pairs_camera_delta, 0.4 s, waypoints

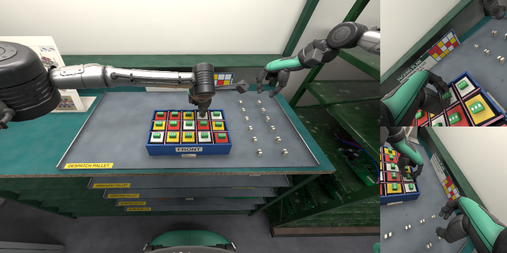R 274 -126 515, 0 67 75, -66 -56 50, 25, tips 15 26 125, 24 67 126, 6 66 126, -10 40 66, -21 40 59. L 47 -56 548, 0 65 76, -1 76 -65, 12, tips 16 -32 124, 24 -60 125, 6 -60 125, -10 -43 56, -22 -42 51. Base. Head -1 43. Camera 462, 0 -66 -75

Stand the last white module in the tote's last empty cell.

R: position x=+0 y=+0 z=+0 thumb thumb_x=+0 thumb_y=+0 thumb_z=+0 index index_x=+0 index_y=+0 index_z=+0 middle middle_x=+0 middle_y=+0 middle_z=+0 ring ring_x=+0 ring_y=+0 ring_z=+0 little little_x=+0 little_y=+0 little_z=+0 | L: position x=-5 y=-29 z=-32 grip=+11 thumb thumb_x=+0 thumb_y=+5 thumb_z=+0 index index_x=+0 index_y=-6 index_z=+0 middle middle_x=+0 middle_y=-6 middle_z=+0 ring ring_x=+0 ring_y=+0 ring_z=+3 little little_x=+1 little_y=+0 little_z=+0
